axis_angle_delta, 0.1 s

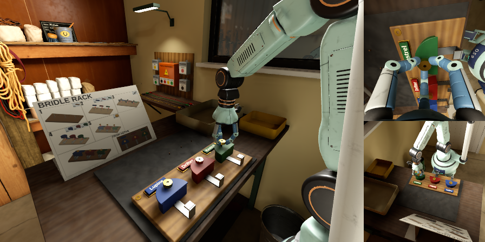R 347 -62 96, 0 0 -100, -92 40 0, 22, tips 0 -18 146, 16 9 146, -17 10 146. Base. Camera -48 410 446, 75 -52 -41, -56 -83 0

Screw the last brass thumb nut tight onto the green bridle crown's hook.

position: 0.0 0.0 -0.3; gripper: 0.7; thumb: 0.0 0.8 -0.4; index: -1.1 -0.6 -0.5; middle: 1.0 -0.6 -0.5
base: 0.0 0.0 0.0
